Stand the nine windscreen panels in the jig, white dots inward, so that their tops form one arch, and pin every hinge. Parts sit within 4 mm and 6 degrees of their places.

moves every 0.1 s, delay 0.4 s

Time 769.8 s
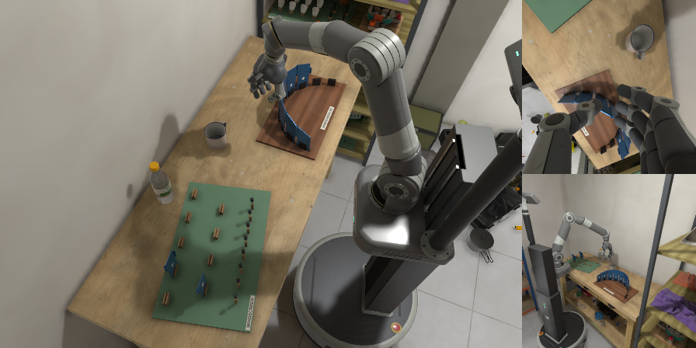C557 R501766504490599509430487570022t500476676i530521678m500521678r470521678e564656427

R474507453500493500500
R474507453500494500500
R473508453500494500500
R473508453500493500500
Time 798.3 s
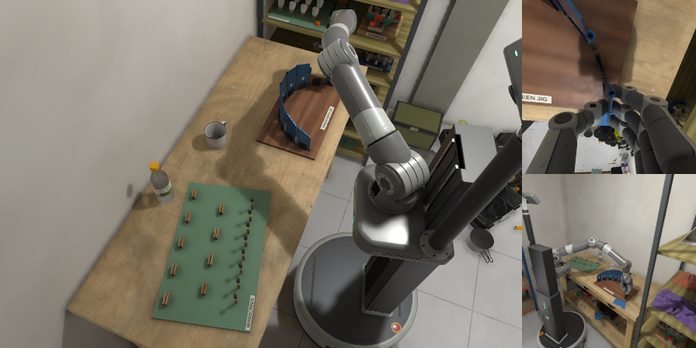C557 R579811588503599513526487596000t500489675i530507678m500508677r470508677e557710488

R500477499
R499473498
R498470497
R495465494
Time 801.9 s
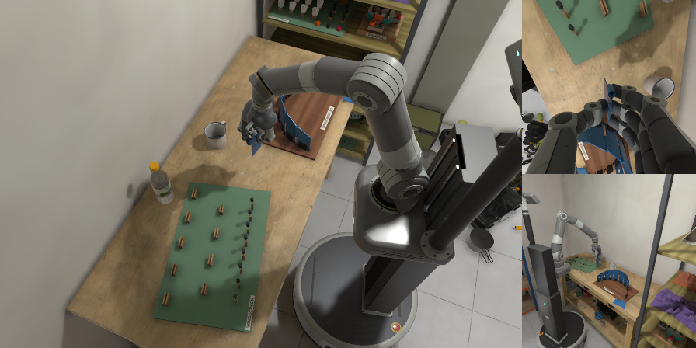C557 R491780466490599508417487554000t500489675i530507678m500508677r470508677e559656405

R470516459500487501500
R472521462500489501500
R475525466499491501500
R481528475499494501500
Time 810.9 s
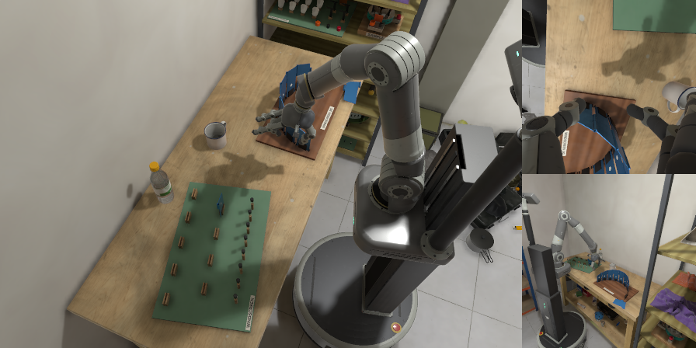C557 R529794486481598507404480519066t500451675i530625657m500540668r470624657e572653424

R541502537501501501500t500510495i500495504m500492497r500497503
R541503536501501501500t500500496i500501499m500503501r500501499
R540503536501501501500t500498497i500502498
R539503537502501501500t500496497
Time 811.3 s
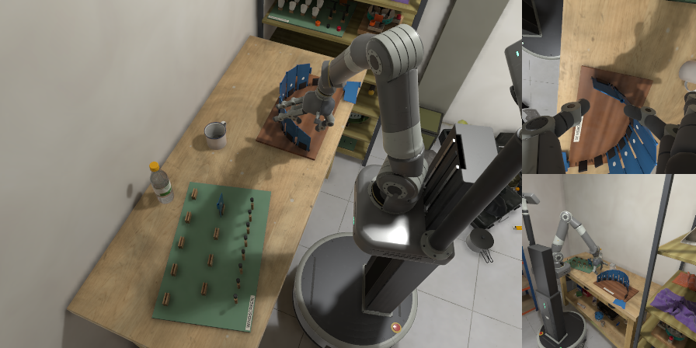C557 R547795503479597509405478520055t500457671i530623659m500535667r470624658e573655433

R539504538
R538506539501501500500m500502500
R535508540501501501500
R533510541
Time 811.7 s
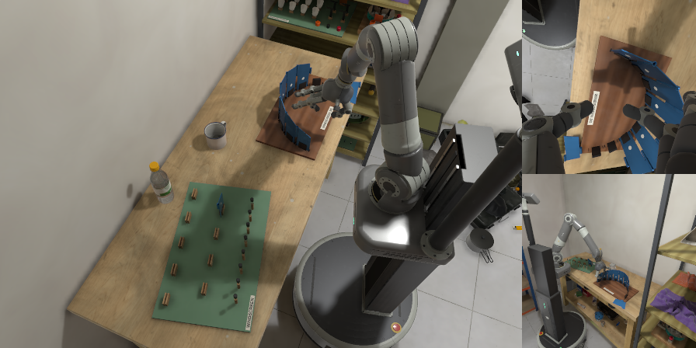C557 R565797519477597510405476521053t500460666i530623658m500537667r470624658e575659446

R532512542501501501500e506524537
R529514544502501501500e506527537
R527515545
R525516545
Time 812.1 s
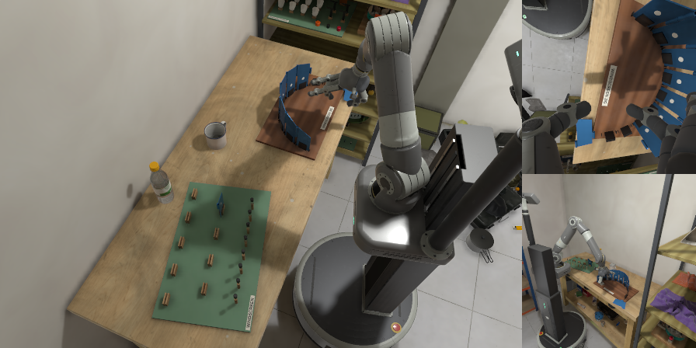C557 R581800537476596512406474522058t500458665i530624657m500539668r470625657e578667462

R523518545
R521519545
R519519543502501501500
R516516537
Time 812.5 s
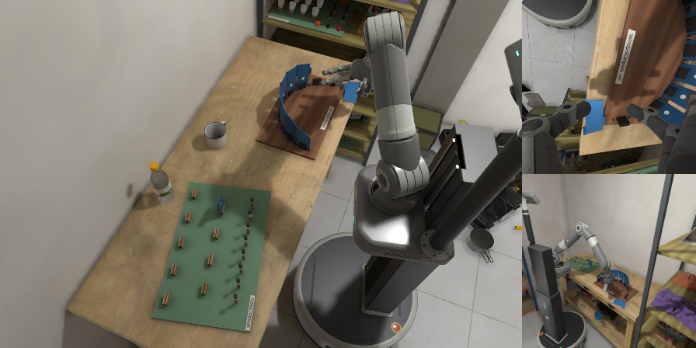C557 R594806557475596512406473522058t500458665i530624657m500540668r470625657e582680478

R513513530
R507508521
R504505512
R501502505
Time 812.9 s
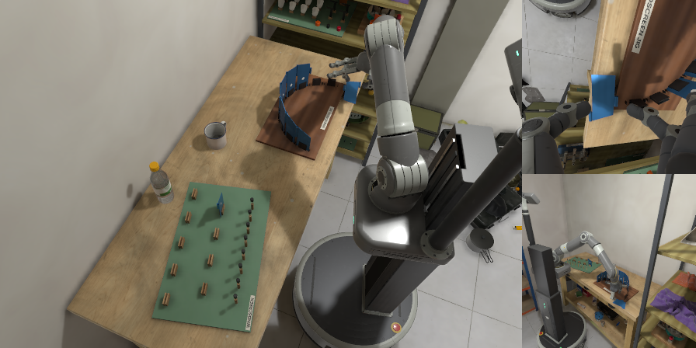C557 R604815576474596513407472522058t500458665i530624657m500540668r470625657e590697492

R500500501
hold
hold
R495510503499499499500t500502499m500498500
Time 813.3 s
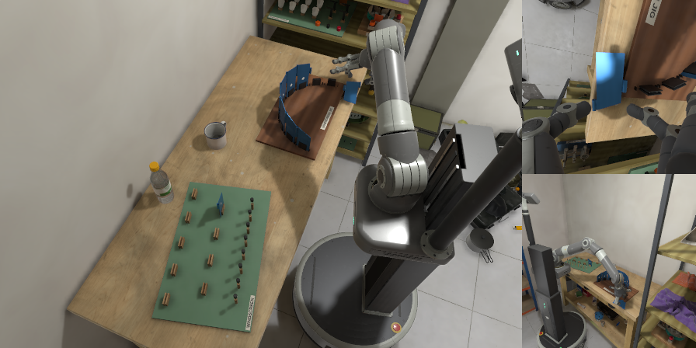C557 R607818584474596514407472522058t500458665i530624657m500540668r470625657e592703495

R491521506498498499500t500505498i500497503m500493498r500497502e493521508
R491525505t500502499i500500501m500498499r500499500
R494521503t500505498i500496504m500493498r500496503
R497513501t500508498i500493506m500489497r500494505
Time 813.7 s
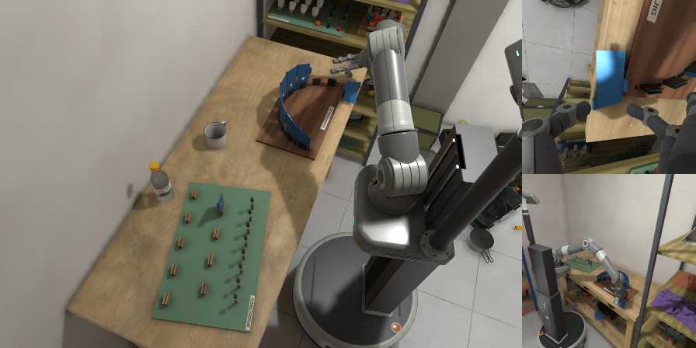C557 R607819584475596514407472522058t500458665i530624657m500540668r470625657e592705496

R498508501t500508497i500490508m500487496r500492506
R498505501i500491507m500491497r500492506
Rt500493501i500505496m500510501r500507495
Ri500512490r500507495
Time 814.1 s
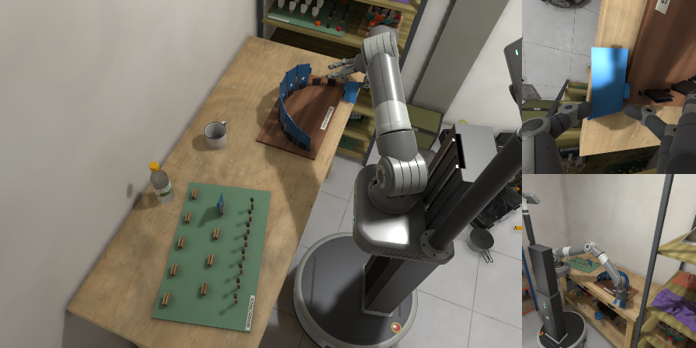C557 R603829586475596511406473521048t500463663i530622659m500534666r470622659e590712499

Rt500492502i500512490r500508493
Ri500506495
Ri500505495m500502500r500505496
Rt500504496i500504496m500497495r500505496
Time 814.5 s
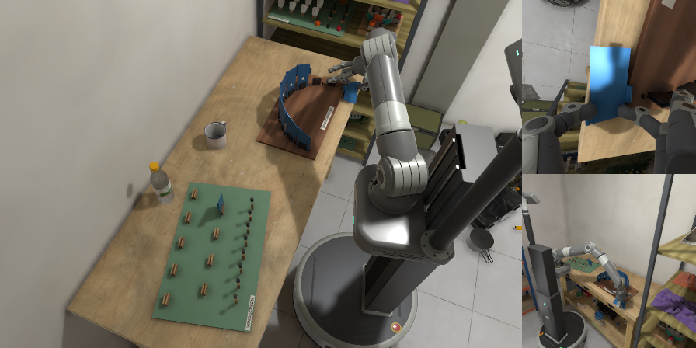C557 R603830587475596512406473521039t500466661i530614666m500529664r470620661e590713499

R500501499t500505495m500496495
Rm500496496
R500501500t500499500m500501500r500501499
R499501500t500501499i500502498m500497498r500499501
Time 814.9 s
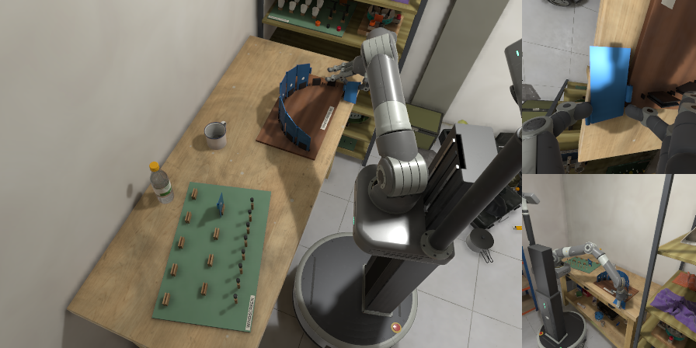C557 R603830587475596512406473521053t500461663i530622660m500537665r470621660e590713499

R499502500t500501500i500504496m500499500r500500499
R499502500t500500501i500504497m500495498r500499501
Rt500501500i500505495m500500501r500500499
R500501500r500504497
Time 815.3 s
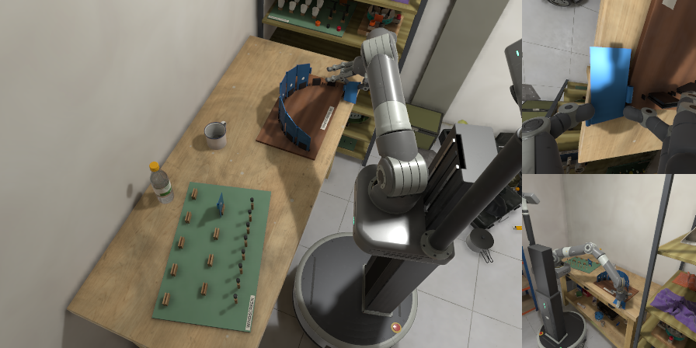C557 R603831586475596512406473521046t500465658i530620661m500533661r470625657e590713499

R500501500m500501501r500503497
hold
Rr500501499
hold
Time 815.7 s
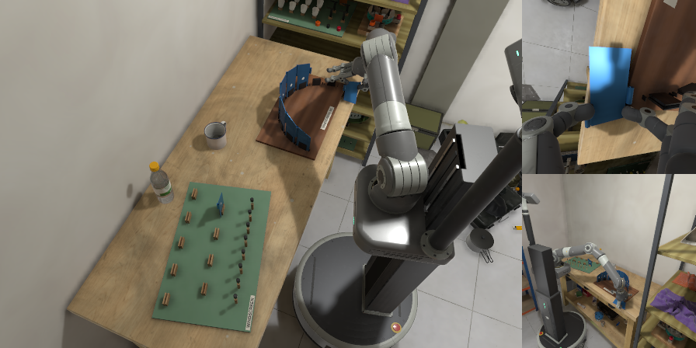C557 R603831587475596512406473521042t500465658i530622659m500530660r470622660e590714499

hold
Rt500495505m500507505
R500499500t500493506
Rt500492506m500507505
R500501499t500493504
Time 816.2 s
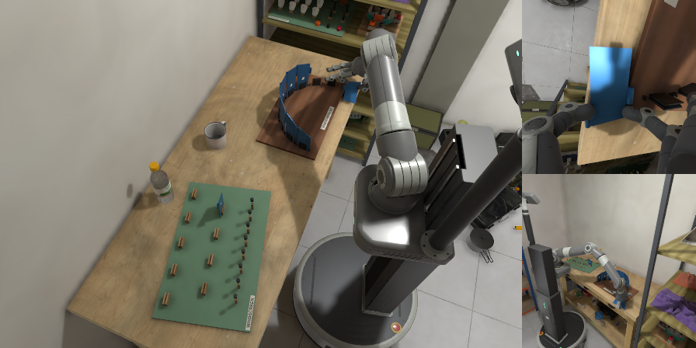C557 R603832587475596512406473521042t500466658i530624657m500531660r470625657e590714499

Rm500501500
Rt500495501
R500504500t500496500
R500502501t500500499
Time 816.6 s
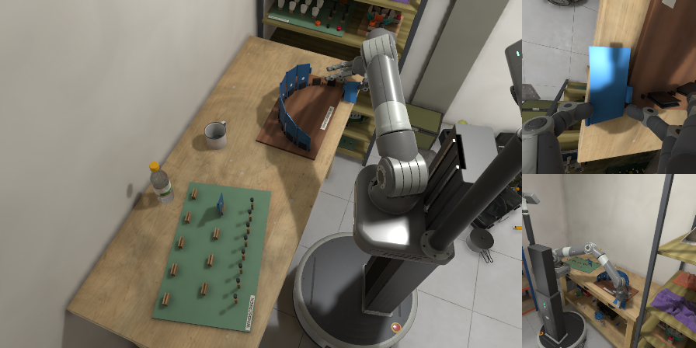C557 R603830587475596512406473521053t500462661i530624657m500538666r470625657e590713499

R500502500
R499502500t500499501
hold
R499502500t500498502
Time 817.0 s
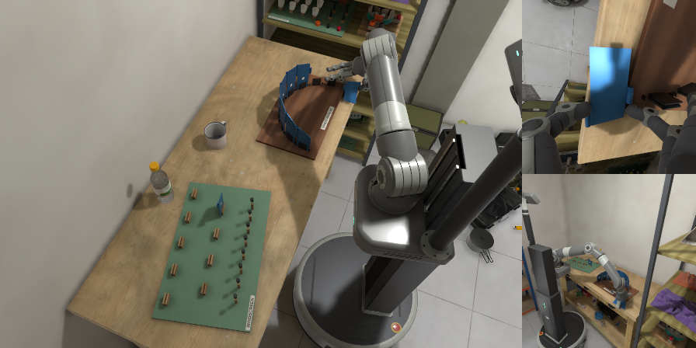C557 R603831587475596512406473521055t500460662i530624657m500538665r470625657e590713499

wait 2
R499503500t500505497m500495495
R499504500t500505496
R498504500m500495496
R499502501t500500501m500500501
R499501500t500500503i500498502m500495500r500496503
R500501500t500500503i500496504r500493506
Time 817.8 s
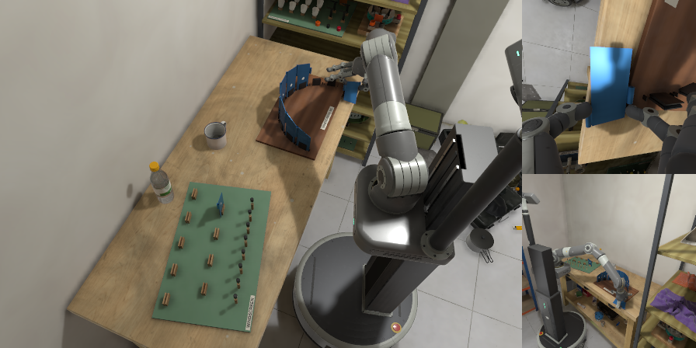C557 R603832587475596512406473521048t500463660i530624657m500535662r470625657e590714499

Rt500501501i500495505m500494498r500493506
Rt500502500i500492506m500494497r500492506
R499503500t500503499i500492506m500493496r500492506
Rt500504499i500492506m500492496r500492506
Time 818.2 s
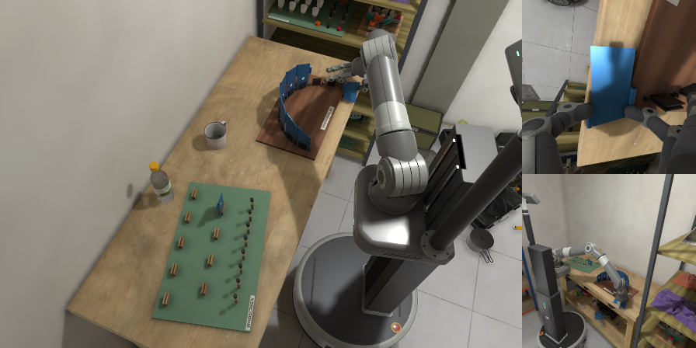C557 R602832587475596512406473521048t500463660i530623658m500535662r470622659e590714499

Ri500492505m500491496r500492505
Rt500505499i500492505r500492505
Ri500492505r500494504
R499500500i500492505r500493504
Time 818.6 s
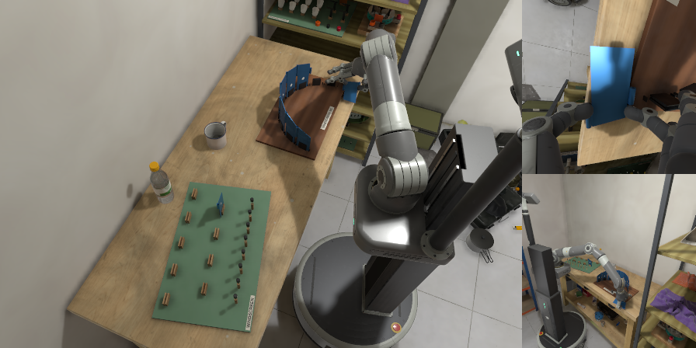C557 R602832587476596512406473521048t500463660i530615665m500535661r470613666e590714499

R500497500
R500494500i500493504r500497502
R500492500t500502499i500497502m500495498r500498501
R500488501t500503499i500499500m500494498r500501499
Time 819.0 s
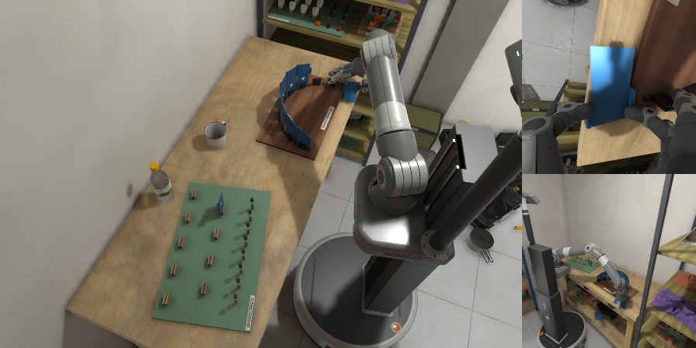C557 R602832587475596512406473521048t500463659i530606670m500534661r470605672e590714499

R500485503t500505496i500501499m500492497
R500484505r500501499
R500485507t500506497i500499500m500491497r500499501
R499491504499500500500t500505498i500498501m500492497r500497502
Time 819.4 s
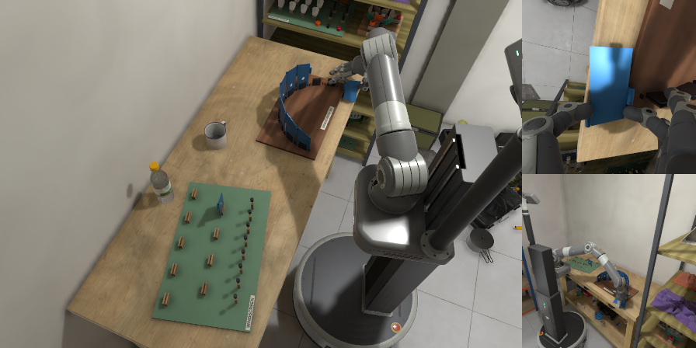C557 R602829587475596512406473521046t500463660i530600674m500533660r470601674e590712499

Rt500503498i500501500m500495498r500501500
Ri500506497r500505497
Ri500507496r500507496
Rt500503499i500507496r500507496
